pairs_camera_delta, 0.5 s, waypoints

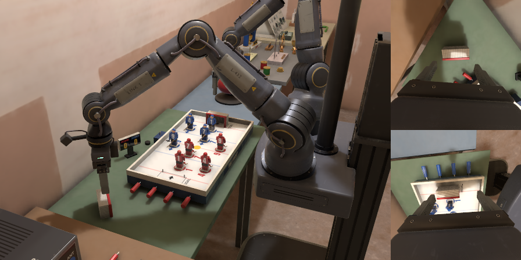R 131 -142 1491, -1 88 47, 91 20 -35, 103. L -258 141 1087, 0 88 47, -19 -46 86, 92. Base. Camera 746, 0 -88 -47

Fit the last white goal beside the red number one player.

R: position x=+41 y=-26 z=+12 rotation rx=+0.4 ry=+0.2 rz=-0.3 | L: position x=+0 y=+38 z=+20 rotation rx=+0.1 ry=-6.3 rz=-3.0 grip=+16 | base forward=+0 left=+0 turn_left=+0.0
